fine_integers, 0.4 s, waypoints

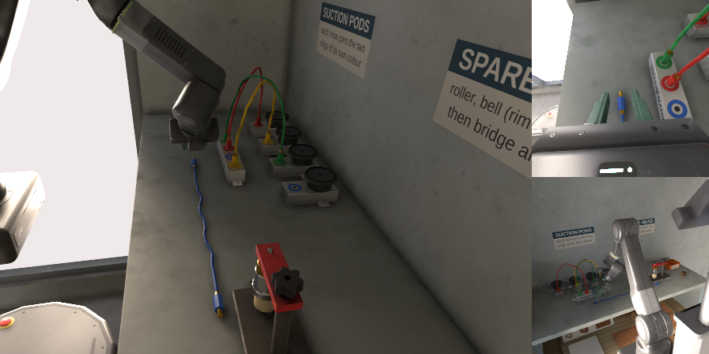R 553 89 67, 1 71 -71, 100 -2 0, 35. Base. Camera 497 -794 483, 24 83 -50, 97 -25 6
55349,8900,6715,-17756,-17480,-7362,3543,0,0,0

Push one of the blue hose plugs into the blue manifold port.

55230,9055,1625,-17650,-17556,-7310,2943,17,-3,2
